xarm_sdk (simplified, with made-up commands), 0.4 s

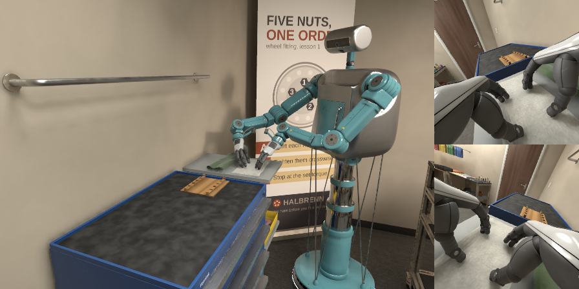R 537 -70 977, -31 29 -91, 60 80 5, 64, tips 15 7 124, 22 86 126, 4 86 125. L 478 -27 977, 37 -22 -90, -60 -80 -5, 64, tips 15 -7 124, 21 -86 126, 4 -87 125. Base. Camera 1006 1283 1439, -22 -94 -24, -97 23 -1
right.set_servo_cartesian([537.3, -69.9, 977.2, 176.7, -24.8, 144.5])
right.set_gripper_position(565)
right.move_thumb(14.8, 7.3, 124.3)
right.move_index(21.5, 85.9, 125.8)
right.move_middle(4.1, 86.4, 124.9)
left.set_servo_cartesian([478.4, -26.5, 977.2, -176.6, -25.3, -38.4])
left.set_gripper_position(569)
left.move_thumb(14.9, -6.9, 124.1)
left.move_index(20.9, -85.6, 125.8)
left.move_middle(4.3, -86.7, 125.0)
base.move(0.0, 0.0, 0.0)

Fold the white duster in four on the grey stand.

right.set_servo_cartesian([536.4, -70.4, 973.5, 177.3, -24.8, 144.2])
right.set_gripper_position(483)
right.move_thumb(15.7, 17.4, 123.8)
right.move_index(20.5, 81.0, 125.8)
right.move_middle(4.3, 82.6, 124.8)
left.set_servo_cartesian([479.2, -27.2, 973.3, -177.3, -25.3, -38.2])
left.set_gripper_position(464)
left.move_thumb(15.4, -17.9, 124.1)
left.move_index(20.9, -80.7, 125.3)
left.move_middle(4.3, -82.7, 124.9)
base.move(0.0, 0.2, 0.0)
